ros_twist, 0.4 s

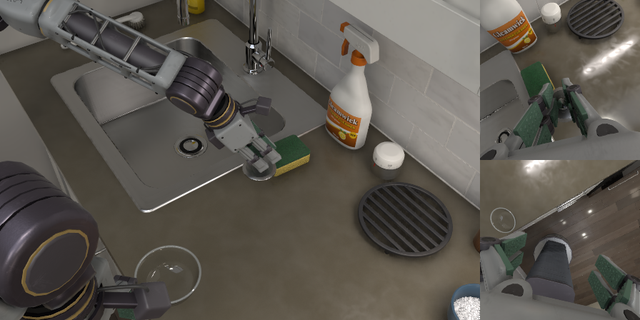R 506 41 1227, 0 0 -100, 0 -100 0, 112. L 597 569 1009, 49 23 -84, 46 -89 2, 19. Camera 685 -127 1737, -13 67 -73, 98 19 0

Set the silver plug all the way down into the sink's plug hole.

right_twist: {linear: {x: 0.000, y: -0.002, z: 0.000}, angular: {x: 0.00, y: 0.00, z: 0.00}}
right_gripper: {position: 0.112}
left_twist: {linear: {x: -0.155, y: 0.143, z: -0.020}, angular: {x: -0.01, y: 0.01, z: 0.33}}
left_gripper: {position: 0.001}
